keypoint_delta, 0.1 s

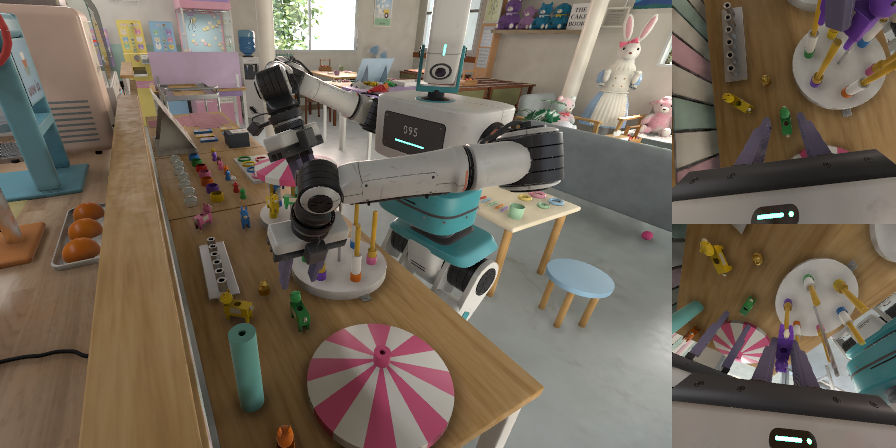R -33 326 680, 35 91 -21, 53 0 85, 24. L -65 426 550, -18 91 37, 90 0 43, 49. Base. Camera 549, 1 48 88, 100 -2 0

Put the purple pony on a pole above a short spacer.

R504508498512500521487500479 L500511498498501501499501500
